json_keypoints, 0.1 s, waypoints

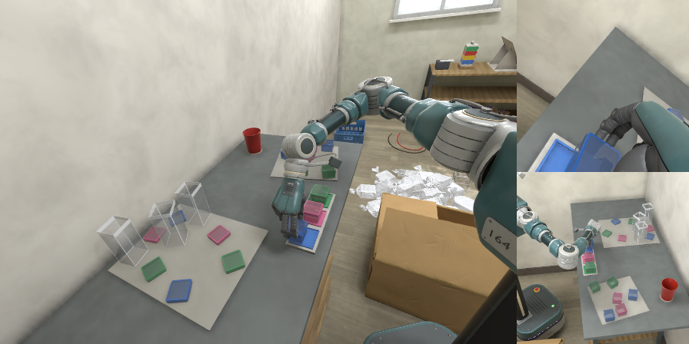R 378 -275 69, -3 3 -100, 58 82 0, 49, tips 15 14 124, 24 78 125, 5 78 125, -10 43 56, -22 42 51. Base. Camera 482 177 577, -4 -83 -56, -98 14 -13
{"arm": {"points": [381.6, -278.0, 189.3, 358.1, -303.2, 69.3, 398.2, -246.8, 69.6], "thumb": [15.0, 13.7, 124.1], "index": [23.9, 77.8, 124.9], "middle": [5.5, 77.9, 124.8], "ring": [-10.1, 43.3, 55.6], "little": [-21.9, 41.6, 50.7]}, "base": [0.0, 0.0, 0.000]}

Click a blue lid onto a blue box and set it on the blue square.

{"arm": {"points": [367.8, -279.2, 185.5, 348.5, -298.5, 65.5, 380.2, -253.9, 65.7], "thumb": [19.9, 59.2, 108.0], "index": [21.8, 54.5, 119.5], "middle": [5.1, 56.0, 118.1], "ring": [-10.2, 43.6, 55.4], "little": [-21.4, 41.5, 50.7]}}
